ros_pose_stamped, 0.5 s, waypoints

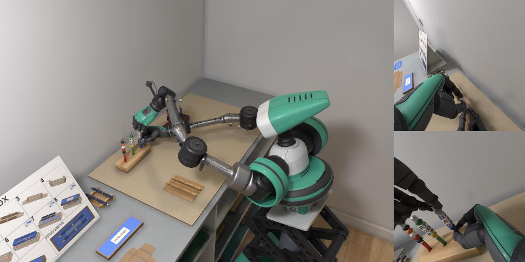R 722 264 77, 17 92 -36, 98 -18 1, 0, tips 16 37 124, 18 56 126, 7 45 63, -10 43 56, -22 42 51. L 720 271 171, 39 -5 -92, -13 -99 0, 2, tips 15 -34 125, 16 -57 126, 6 -44 74, -10 -40 66, -22 -39 59. Base. Camera -314 1120 1092, 51 -63 -58, -78 -63 1
right_pose: {position: {x: 0.7223, y: 0.2637, z: 0.0770}, orientation: {x: -0.633, y: -0.530, z: -0.436, w: 0.358}}
right_gripper: {position: 0.0000}
right_thumb: {thumb_x: 0.0161, thumb_y: 0.0366, thumb_z: 0.1241}
right_index: {index_x: 0.0177, index_y: 0.0558, index_z: 0.1259}
right_middle: {middle_x: 0.0068, middle_y: 0.0448, middle_z: 0.0629}
right_ring: {ring_x: -0.0098, ring_y: 0.0429, ring_z: 0.0562}
right_little: {little_x: -0.0218, little_y: 0.0418, little_z: 0.0508}
left_pose: {position: {x: 0.7199, y: 0.2714, z: 0.1712}, orientation: {x: 0.978, y: -0.064, z: 0.200, w: 0.013}}
left_gripper: {position: 0.0018}
left_thumb: {thumb_x: 0.0150, thumb_y: -0.0337, thumb_z: 0.1246}
left_index: {index_x: 0.0158, index_y: -0.0574, index_z: 0.1256}
left_middle: {middle_x: 0.0060, middle_y: -0.0437, middle_z: 0.0738}
left_ring: {ring_x: -0.0095, ring_y: -0.0401, ring_z: 0.0657}
left_little: {little_x: -0.0216, little_y: -0.0389, little_z: 0.0591}
base: {forward: 0.0000, left: 0.0000, turn_left: 0.000}

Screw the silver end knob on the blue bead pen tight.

right_pose: {position: {x: 0.7220, y: 0.2648, z: 0.0771}, orientation: {x: -0.634, y: -0.531, z: -0.434, w: 0.357}}
right_thumb: {thumb_x: 0.0182, thumb_y: 0.0532, thumb_z: 0.1181}
right_index: {index_x: 0.0189, index_y: 0.0388, index_z: 0.1185}
right_middle: {middle_x: 0.0067, middle_y: 0.0450, middle_z: 0.0633}
right_ring: {ring_x: -0.0099, ring_y: 0.0431, ring_z: 0.0561}
right_little: {little_x: -0.0215, little_y: 0.0418, little_z: 0.0507}
left_pose: {position: {x: 0.7202, y: 0.2730, z: 0.1708}, orientation: {x: 0.858, y: -0.471, z: 0.176, w: 0.102}}
left_gripper: {position: 0.0005}
left_thumb: {thumb_x: 0.0160, thumb_y: -0.0457, thumb_z: 0.1207}
left_index: {index_x: 0.0178, index_y: -0.0464, index_z: 0.1216}
left_middle: {middle_x: 0.0060, middle_y: -0.0439, middle_z: 0.0686}
left_ring: {ring_x: -0.0095, ring_y: -0.0402, ring_z: 0.0604}
left_little: {little_x: -0.0201, little_y: -0.0399, little_z: 0.0540}
base: {forward: 0.0000, left: 0.0003, turn_left: 0.000}
